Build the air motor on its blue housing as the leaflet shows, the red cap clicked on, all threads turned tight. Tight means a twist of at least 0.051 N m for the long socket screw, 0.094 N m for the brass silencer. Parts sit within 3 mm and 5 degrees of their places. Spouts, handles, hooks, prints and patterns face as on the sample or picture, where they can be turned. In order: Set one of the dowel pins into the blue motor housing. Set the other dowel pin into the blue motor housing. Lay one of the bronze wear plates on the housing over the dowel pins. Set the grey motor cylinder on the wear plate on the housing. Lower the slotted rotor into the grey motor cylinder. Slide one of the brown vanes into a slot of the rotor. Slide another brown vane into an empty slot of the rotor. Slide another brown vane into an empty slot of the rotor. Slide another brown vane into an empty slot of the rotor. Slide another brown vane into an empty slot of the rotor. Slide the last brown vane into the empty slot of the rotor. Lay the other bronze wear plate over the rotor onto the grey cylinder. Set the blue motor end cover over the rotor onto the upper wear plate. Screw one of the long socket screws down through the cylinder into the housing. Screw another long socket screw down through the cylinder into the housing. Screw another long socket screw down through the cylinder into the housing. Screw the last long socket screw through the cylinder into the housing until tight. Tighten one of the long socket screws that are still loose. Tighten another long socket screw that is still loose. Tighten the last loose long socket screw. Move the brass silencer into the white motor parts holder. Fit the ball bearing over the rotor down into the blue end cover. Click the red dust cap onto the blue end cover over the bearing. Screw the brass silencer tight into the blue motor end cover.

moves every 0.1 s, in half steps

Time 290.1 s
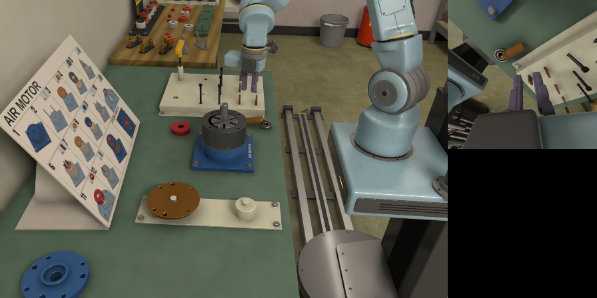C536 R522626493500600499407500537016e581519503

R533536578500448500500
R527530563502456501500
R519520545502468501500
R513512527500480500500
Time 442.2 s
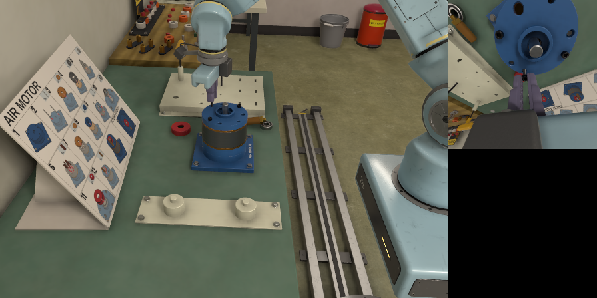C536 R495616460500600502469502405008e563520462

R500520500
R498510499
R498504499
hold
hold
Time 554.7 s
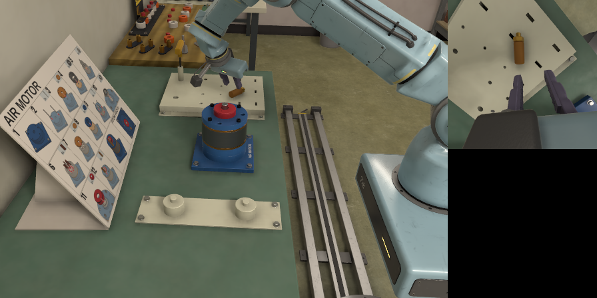C536 R505632514529590533579497439033e527541439

R509518550513522498500
R507510532507514498500
R504506520503508500500
R502502510
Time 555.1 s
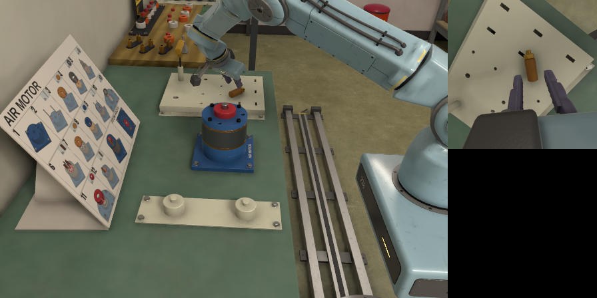C536 R507635522534587535571500430033e525549444

hold
hold
hold
hold
R501516498
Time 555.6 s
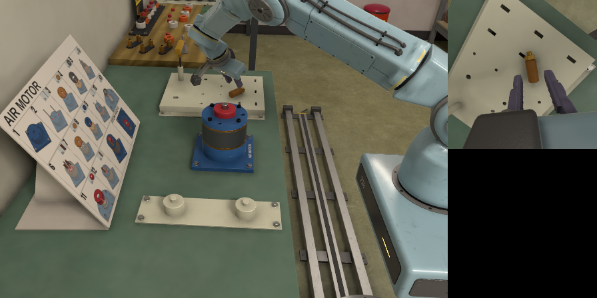C536 R507635522534587535571500429033e525549444

R501530498
R503536497501500498500
R503532497
R504524495
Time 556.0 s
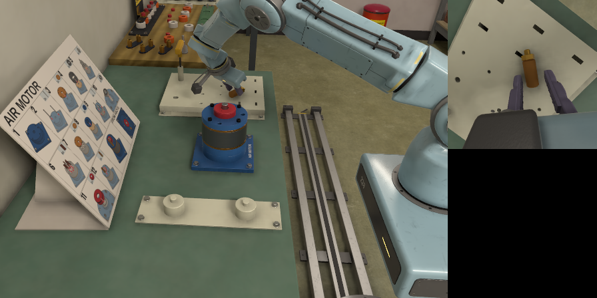C536 R508642522535587535571500429033e524553444

R504514495
R503506497
hold
R500500500500502500467
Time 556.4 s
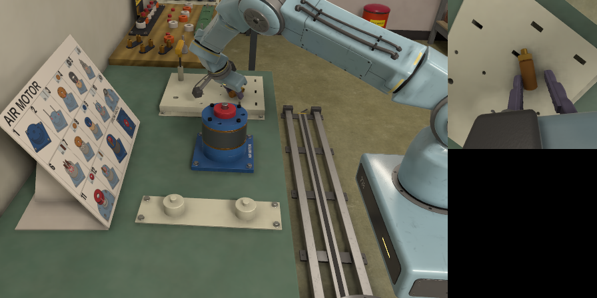C536 R508643521535587535571500429033e524554444

R500500500
hold
hold
hold
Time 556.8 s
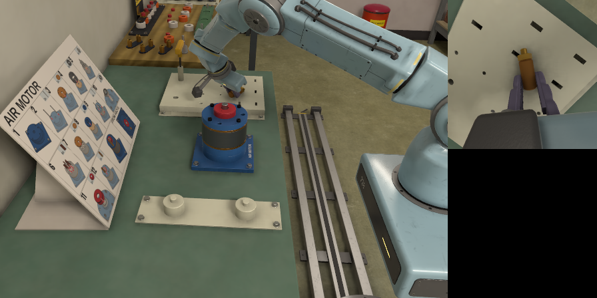C536 R508643521535587535570500429020e523554444

hold
hold
hold
R499484492494494500500
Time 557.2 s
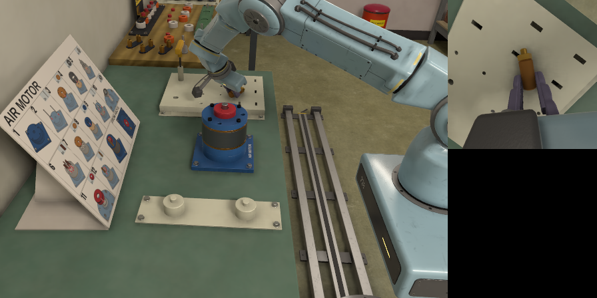C536 R508643521535587535571500429019e523554444

R500468479486488498500
R502458452469474497500
R503456423449460495500
R502448406437452493500
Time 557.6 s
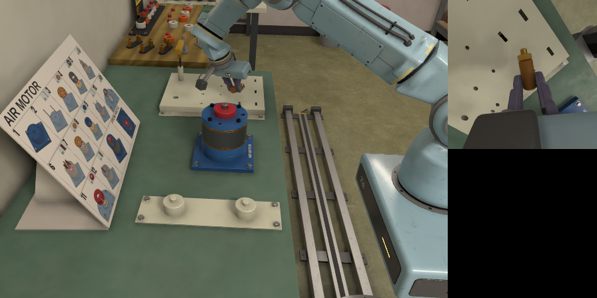C536 R508634508531594516585480451019e530541445

R501448401433448492500
R503448402434448491500
R506444402434448491500
R507442400431446491500
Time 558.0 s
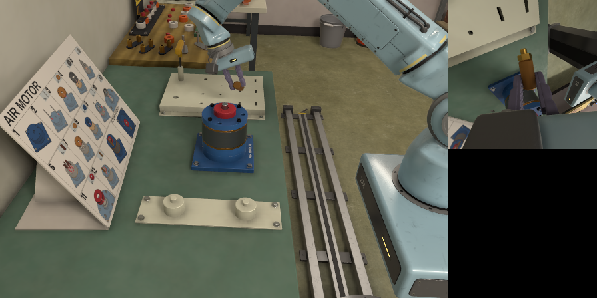C536 R509622486537591484593462503019e538531447

R507444400431448491500
R507442400431448491500
R507442403433448492500
R507440406433448492500e503500503
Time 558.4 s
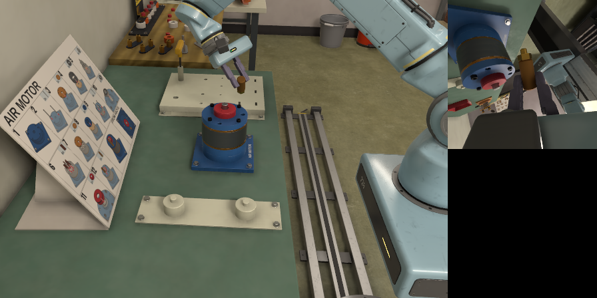C536 R511609465554574460578472556019e540528447

R509444410434448491500
R508462420441454491500
R505486436453464493500
R503510460470478495500
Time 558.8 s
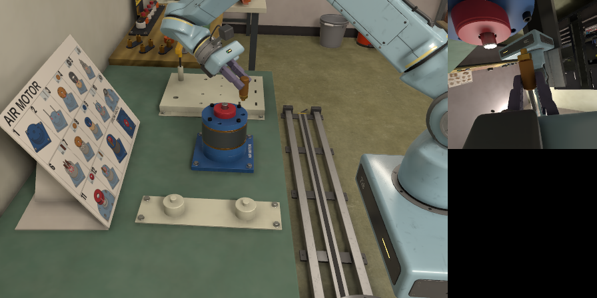C536 R513602449572553455555497584019e539529446

R502526483486490498500
R500528494
R498518499
R500510500
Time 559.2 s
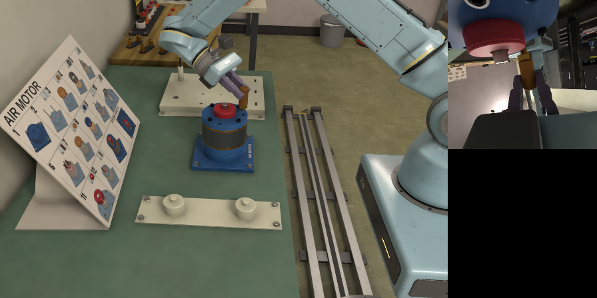C536 R513607448573551454553500585019e537533447

hold
hold
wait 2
R500506500
R500514500
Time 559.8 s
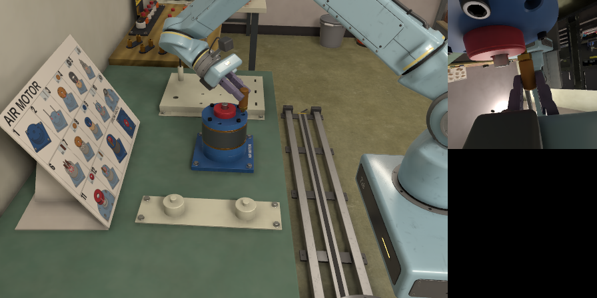C536 R513609448573551455553500585019e537533447

R500516500498500499500
R500512500
hold
hold
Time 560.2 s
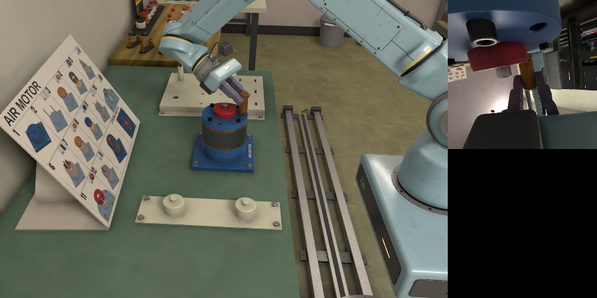C536 R513611448573550454553501585019e536535448

hold
R500500500
hold
R500502500
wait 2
R500502500500500500512
R498502499502500501500
R497500497508500512500
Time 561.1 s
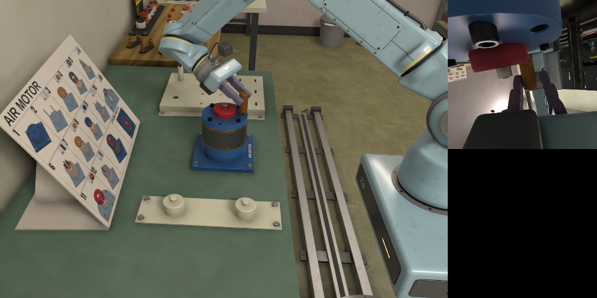C536 R513611448573551454553501585031e536535448

R497500495514500523500
R497498495521500531500
R497500497525500538500
R499500502526500541500
